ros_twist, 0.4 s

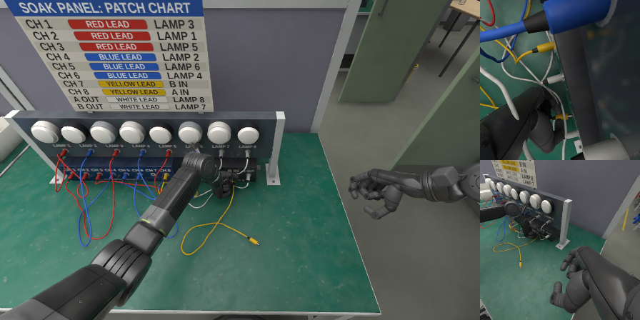R 348 -281 1028, -20 46 -86, 95 31 -6, 13, tips 17 27 106, 17 67 108, 6 44 74, -10 40 66, -21 39 59. L 565 15 838, 40 -79 -46, 9 -47 88, 0, tips 14 -35 106, 19 -55 108, 7 -45 62, -10 -43 55, -22 -42 51. Base. Head 0 47. Camera 69 -3 1485, 68 0 -73, 0 -100 0

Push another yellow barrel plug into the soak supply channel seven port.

right_twist: {linear: {x: 0.000, y: 0.000, z: 0.000}, angular: {x: 0.00, y: 0.00, z: 0.00}}
right_gripper: {position: 0.013}
right_thumb: {thumb_x: 0.000, thumb_y: 0.000, thumb_z: 0.000}
right_index: {index_x: 0.000, index_y: 0.000, index_z: 0.000}
right_middle: {middle_x: 0.000, middle_y: 0.000, middle_z: 0.000}
right_ring: {ring_x: 0.000, ring_y: 0.000, ring_z: 0.000}
right_little: {little_x: 0.000, little_y: 0.000, little_z: 0.000}
left_twist: {linear: {x: -0.012, y: -0.001, z: 0.000}, angular: {x: 0.00, y: 0.00, z: 0.00}}
left_gripper: {position: 0.000}
left_thumb: {thumb_x: 0.001, thumb_y: -0.004, thumb_z: -0.004}
left_index: {index_x: 0.001, index_y: 0.007, index_z: -0.006}
left_middle: {middle_x: 0.000, middle_y: 0.000, middle_z: 0.000}
left_ring: {ring_x: 0.000, ring_y: 0.000, ring_z: 0.000}
left_little: {little_x: 0.000, little_y: 0.000, little_z: 0.000}
cmd_vel: {linear: {x: 0.000, y: 0.000}, angular: {z: 0.000}}
head: {pan: 0.00, tilt: 0.00}
